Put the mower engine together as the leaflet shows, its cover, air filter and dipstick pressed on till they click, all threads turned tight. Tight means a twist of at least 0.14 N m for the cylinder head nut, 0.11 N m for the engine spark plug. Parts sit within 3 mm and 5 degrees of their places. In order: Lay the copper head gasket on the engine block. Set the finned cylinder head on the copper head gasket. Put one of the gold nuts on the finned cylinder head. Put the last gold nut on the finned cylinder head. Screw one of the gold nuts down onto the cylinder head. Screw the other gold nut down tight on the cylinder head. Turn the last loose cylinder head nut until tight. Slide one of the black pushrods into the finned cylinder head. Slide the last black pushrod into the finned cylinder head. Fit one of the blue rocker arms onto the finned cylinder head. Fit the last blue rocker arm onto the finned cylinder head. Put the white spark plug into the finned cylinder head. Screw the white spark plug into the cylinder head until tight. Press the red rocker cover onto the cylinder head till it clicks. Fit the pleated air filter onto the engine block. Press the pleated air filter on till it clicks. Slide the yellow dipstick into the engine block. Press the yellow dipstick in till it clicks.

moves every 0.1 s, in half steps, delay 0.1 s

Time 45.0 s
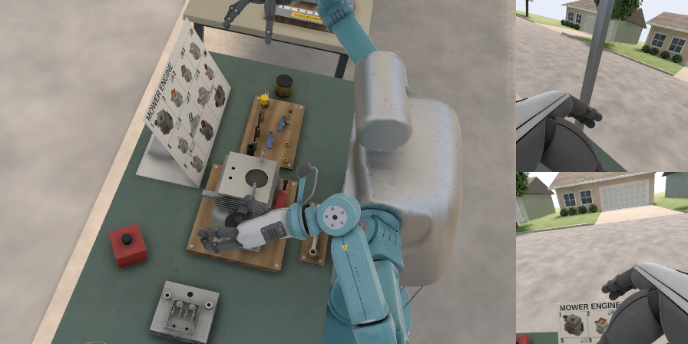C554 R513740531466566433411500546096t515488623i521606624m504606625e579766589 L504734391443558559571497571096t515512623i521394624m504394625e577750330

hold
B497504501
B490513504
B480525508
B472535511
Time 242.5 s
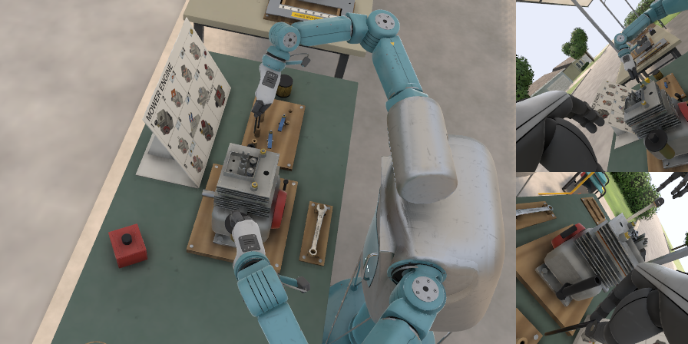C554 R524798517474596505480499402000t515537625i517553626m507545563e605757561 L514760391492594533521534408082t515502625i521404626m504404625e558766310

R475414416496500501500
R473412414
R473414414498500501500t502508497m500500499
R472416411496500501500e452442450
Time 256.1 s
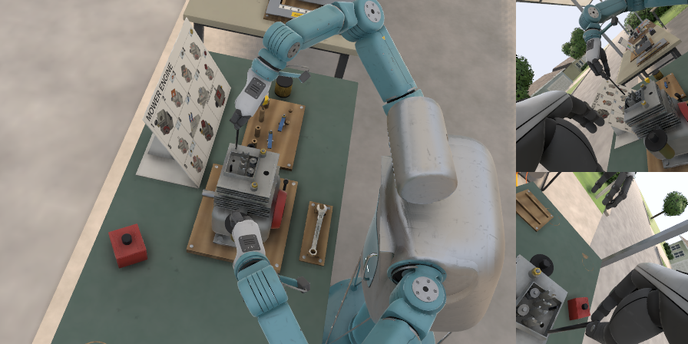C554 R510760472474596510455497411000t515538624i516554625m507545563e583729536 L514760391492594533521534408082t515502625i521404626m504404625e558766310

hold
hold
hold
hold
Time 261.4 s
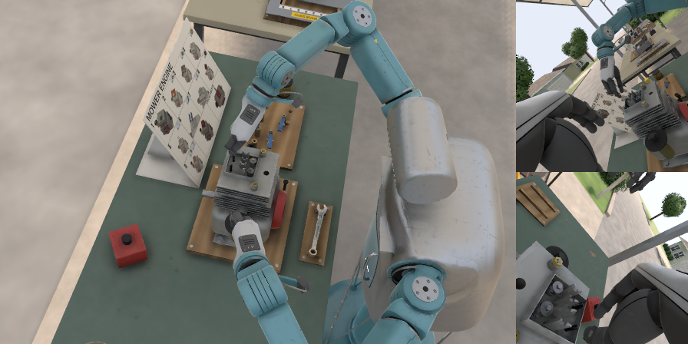C554 R509780470475596508455496411005t515532624i516561626m507544570e580736539 L513761391492594533521534408082t515502625i521404626m504404625e558766310

R499506512500506502500t500498501i500502500m499500502
R500514533500514502500m499500502
R502522560497522503500t500498500m500500502e538506532
R504532585495530505500m500500502e553512543
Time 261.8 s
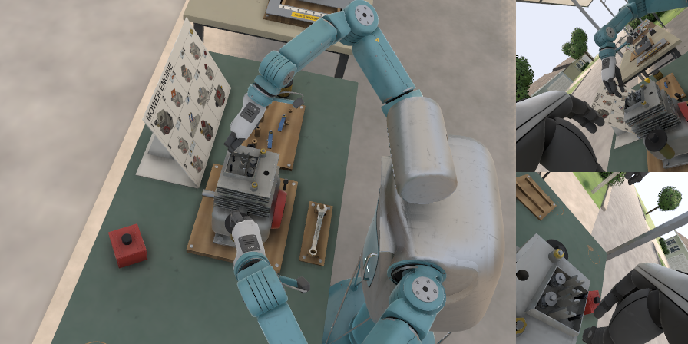C554 R509782475475596509449495414007t515531625i516563626m506544572e582736541 L513761391492594533521534408082t515502625i521404626m504404625e558766310

R507538602495538505500e559534555
R511544611494544507500e562550558
R516548615494546507500e565566556
R525546613494546509500e572574552
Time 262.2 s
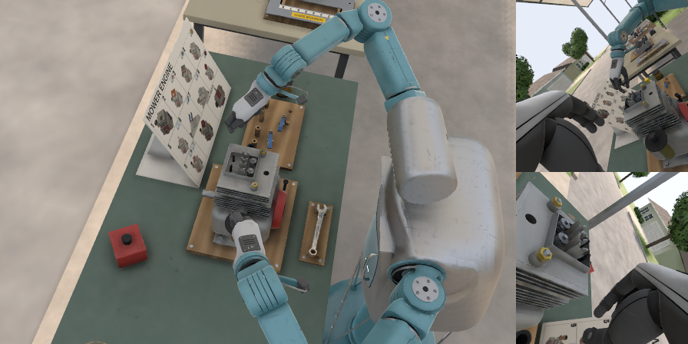C554 R510791497473595513427488433008t515530624i516563626m506544574e594743552 L513761391492594533521534409082t515502625i521404626m504404625e558766310

R533548613494546507500e578570543
R540548608493546504500e584566534
R550548602492546500500e582568526
R557548598490546498500
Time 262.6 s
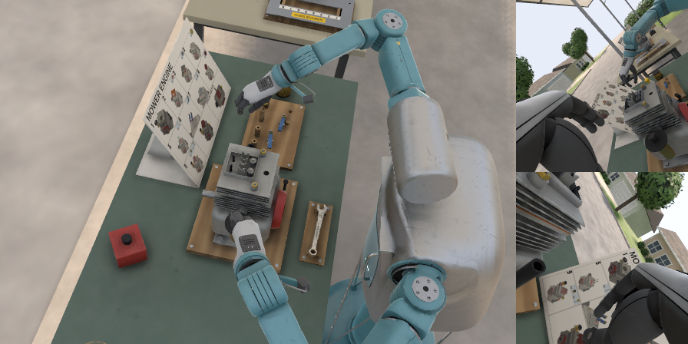C554 R518801522474595516409481463008t515530624i516563626m506544574e611758562 L514761391492594533521534409082t515502625i521404626m504404625e558766310

R566546596487546493500
R575546590484546488500
R579548584483544486500
R580552580481544483500
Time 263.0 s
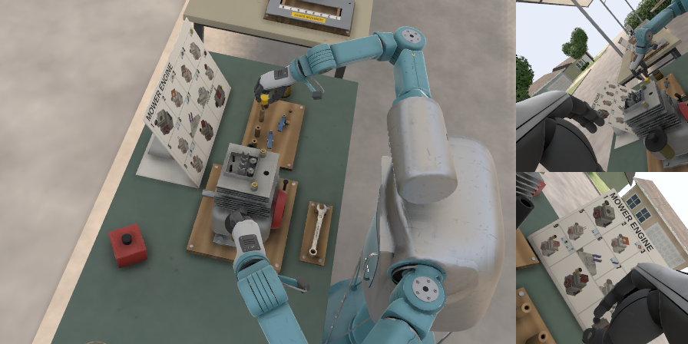C554 R534811542485598513401485498008t515530624i516563626m506544574e630773564 L514761391492594533521534409082t515502625i521404626m504404625e558766310

R572560570481538483500
R557574555485530486500
R537580535488520489500e529520488
R519576517
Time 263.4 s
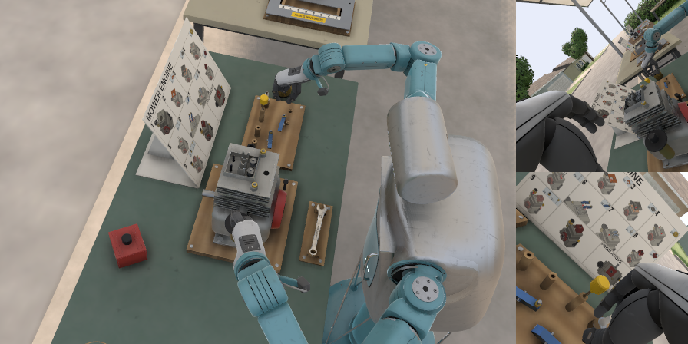C554 R548826555498600502403497525008t515530624i516563626m506544574e644783560 L514761391492594533521534409082t515502625i521404626m504404625e558766310

R507562506499502498500
R502546500e497486503
R500528500e493480504
Re500490502
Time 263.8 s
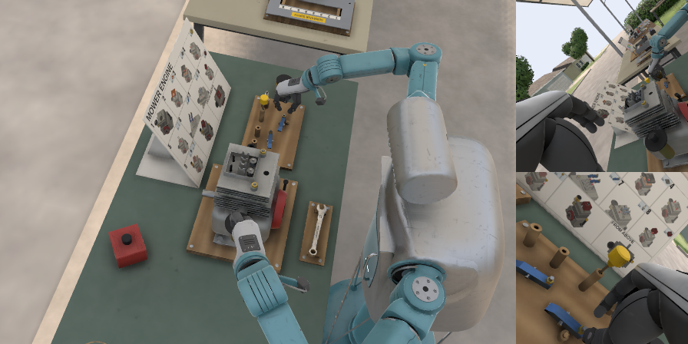C554 R550838556500600500404500527008t515530624i516563626m506544574e646783560 L513761391492594533521534408082t515502625i521404626m504404625e558766310

hold
R500500500
hold
R500508500
R502524499500502500500
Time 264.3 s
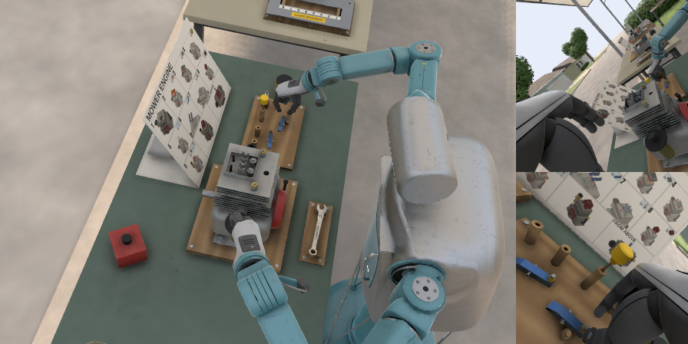C554 R550839556500600500404500527008t515530624i516563626m506544574e645781560 L513761391492594533521534408082t515502625i521404626m504404625e558766310

R502534499e493486504
R502532499e491486504
R503522497e493492503
hold
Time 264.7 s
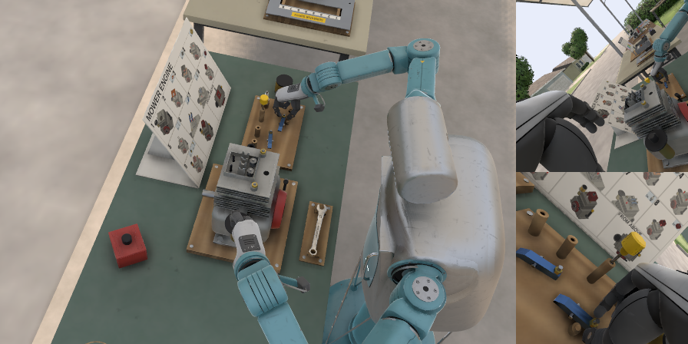C554 R551845556500600500404500528008t515530624i516563626m506544574e644779561 L514761391492594533521534408082t515502625i521404626m504404625e558766310

hold
hold
Rt500505500i500495500
hold
Rt500505500i501494500
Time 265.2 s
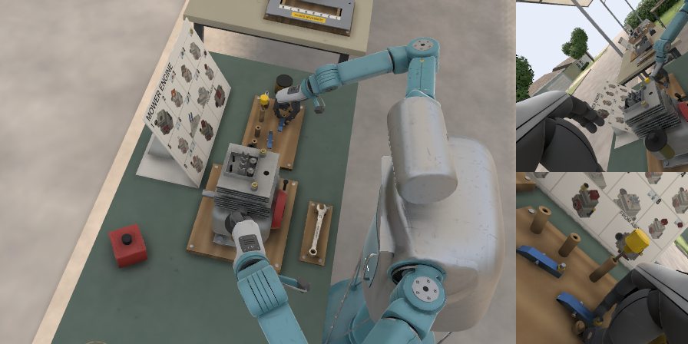C554 R551846556499600500404499528007t515531624i516563626m506544574e644779561 L514761391492594533521534408082t515502625i521404626m504404625e558766310

Rt500504500i501493500
Rt499500500
R502504500499500498500t500508497i501490496m500500499
Rt502517494i503482492m500500497
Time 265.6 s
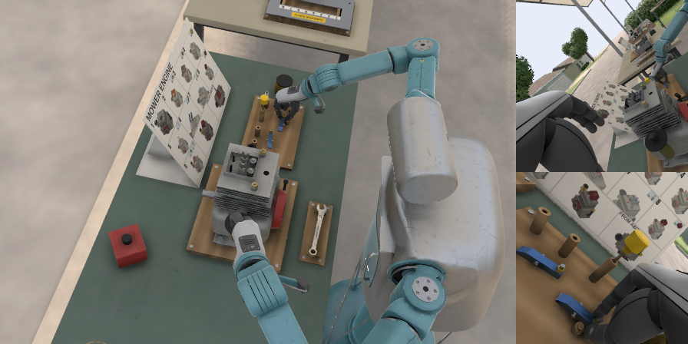C554 R550845556499600500404499528002t515534625i516559627m506544574e644779561 L514761391492594533521534408082t515502625i521404626m504404625e558766310

Rt503524490i504477489
R502496500i504478490m500500497
R500484500t503523491i504478490m500500497
R498472500m500500497
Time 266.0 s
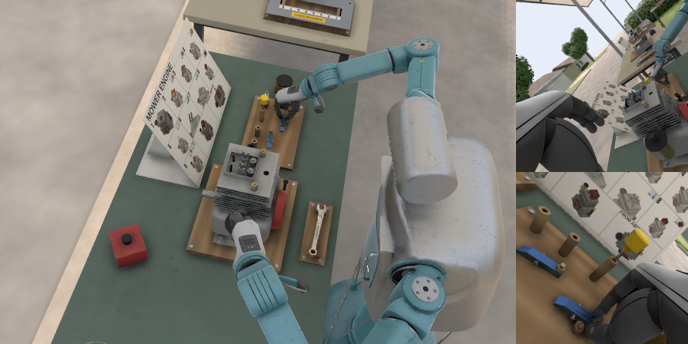C554 R551845556500600500404500528000t515536624i518557626m506544571e644779561 L514761391492594533521534408082t515502625i521404626m504404625e558766310

R500462498m500500497
R500462500
R500470500m500500497
R500482500
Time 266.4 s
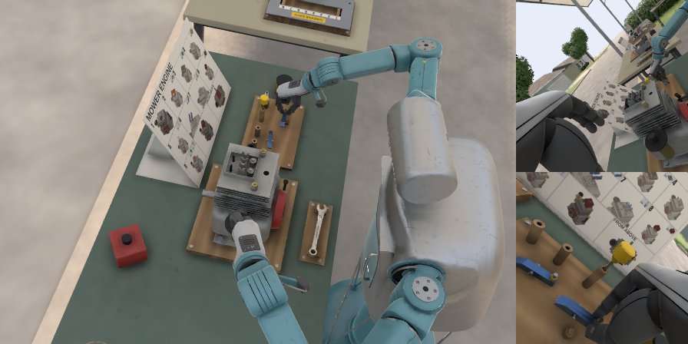C554 R551838556500600500404500528000t515536624i516557625m506544567e645779560 L514761391492594533521534408082t515502625i521404626m504404625e558766310

R500492500
Rt504523491m500500497
hold
hold
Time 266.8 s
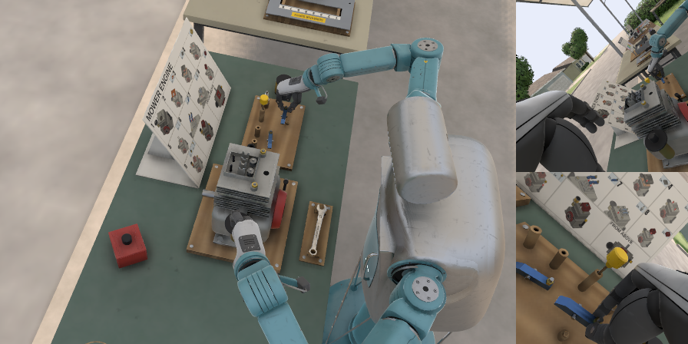C554 R551836556500600500404500528000t515536624i516557625m506544565e646779560 L514761391492594533521534408082t515502625i521404626m504404625e558766310

R495480488500494500500
R488458473500486500500
R478444454500478500500
R470438437500470500500
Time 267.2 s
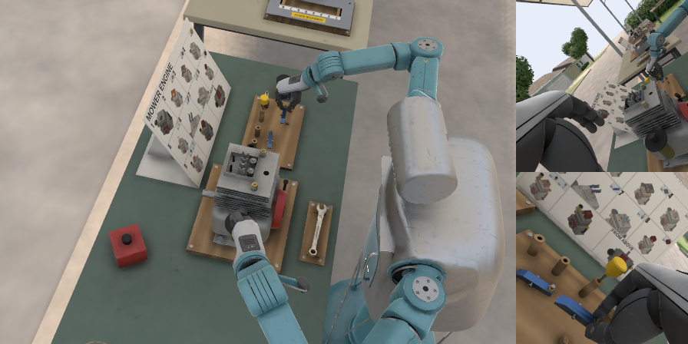C554 R549832553500600500403500523000t515536624i516557625m506544563e645778561 L514761391492594533521534408082t515502625i521404626m504404625e558766310

R465438424498464501500
R462440419498462501500
R460440417498460500500
R460440417498460500500
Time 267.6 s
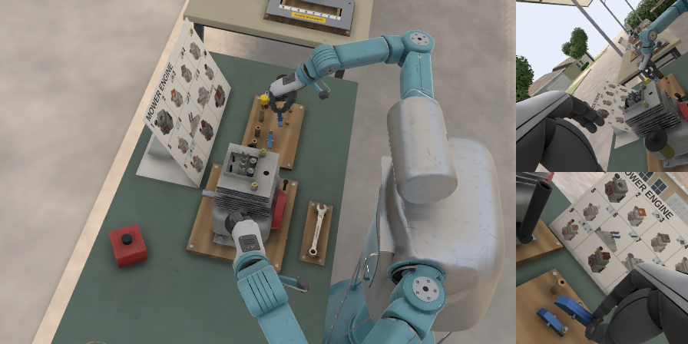C554 R542818538500600499400500498000t515536624i516557625m506544563e635774563 L514761391492594533521534408082t515502625i521404626m504404625e558766310

R460440417498460500500
R462442417500460502500
R462442417500460502500e424454492 Le500498500
R460440417498460501500e420448483
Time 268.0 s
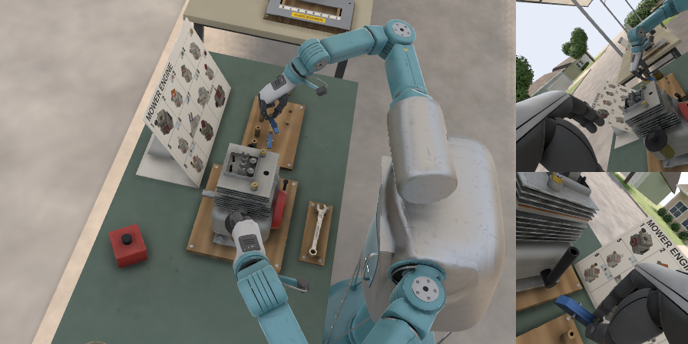C554 R534805519500600499405500468000t515536624i516557625m506544563e619767564 L513761391492594533521534408082t515502625i521404626m504404625e558766310

R460440417498460500500e419450479
R460442417498460500500e420456473
R462442417498460501500e418458464
R462442417498460501500e421462459
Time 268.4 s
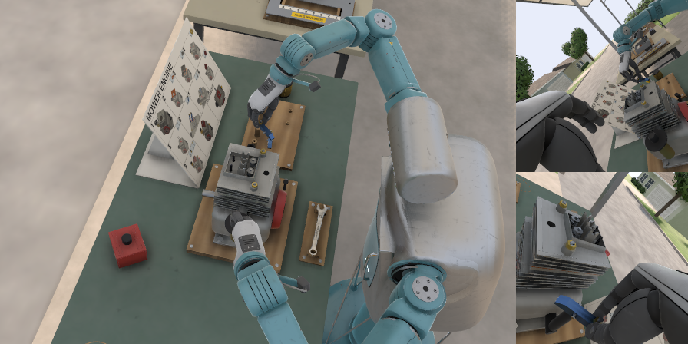C554 R525793501501600498419499441000t515536624i516557625m506544563e601756559 L513761391492594533521534408082t515502625i521404626m504404625e558766310

R459448414498460500500
R457456412498458500500
R457470412498458501500
R461484415498460501500
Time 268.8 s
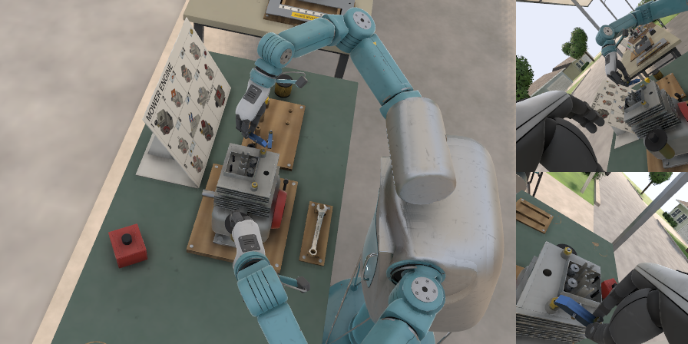C554 R516781482502600497442499419000t515536624i516557625m506544563e582749548 L513761391492594533521534408082t515502625i521404626m504404625e558767310

R466494426498464500500e431496434
R471500440500470500500e448496442
R480506456500480502500
R486510472500488502500
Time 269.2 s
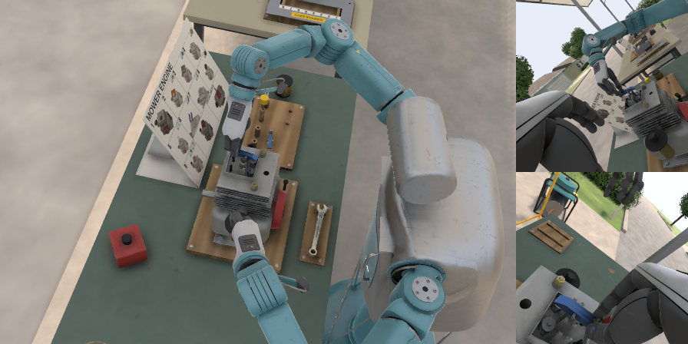C554 R509779466503600497466498406000t515536624i516557625m506544563e567748534 L513760391492594533521534408082t515502625i521404626m504404625e558766310

R493506488498494500500
hold
hold
hold
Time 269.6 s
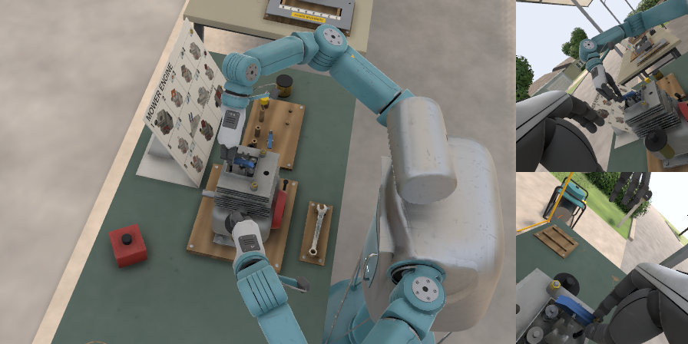C554 R507780462503600496472497404000t515536624i516557625m506544563e564749531 L514761391492594533521534408082t515502625i521404626m504404625e558766310

hold
R500504502500498500500
R501508502500496498500
R501510502
R500510500500498498500
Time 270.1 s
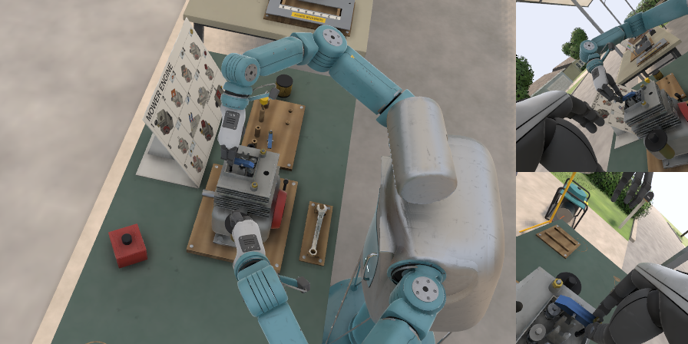C554 R507781462503600496473498404000t515536624i516557625m506544563e564750531 L513761391492594533521534408082t515502625i521404626m504404625e558766310

R500512500t505523491m500501500
R500512500
R500510502
R500508500
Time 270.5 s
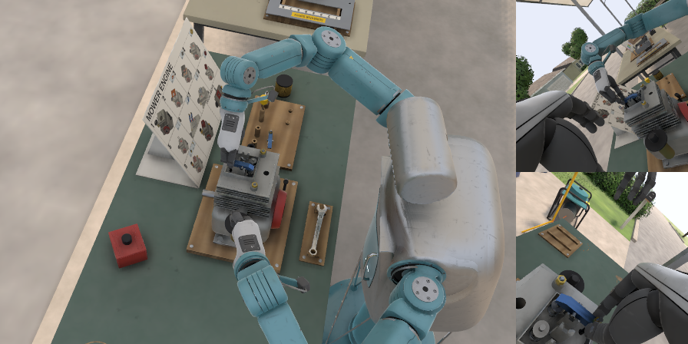C554 R507784462504600497474498404000t516536624i516557625m506545563e563751531 L513761391492594533521534408082t515502625i521404626m504404625e558766310

hold
R500502500
hold
hold
